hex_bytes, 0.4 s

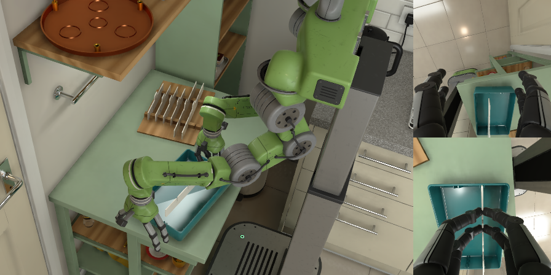R 114 1387 1232, 2 100 -1, 83 -2 -55, 0, tips 18 -5 145, 18 7 146, -18 7 145, -18 -5 145. L -88 1297 883, 0 100 1, -80 0 60, 126, tips 18 74 147, 18 -74 147, -18 -74 147, -18 74 147. Base. Camera 2269, 5 71 70, 100 -8 0

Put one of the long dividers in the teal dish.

7F58028937EE7E57FEFFF800800800800800800800800800800800800800800800800800800000800800800800800800800800800800800800800800800
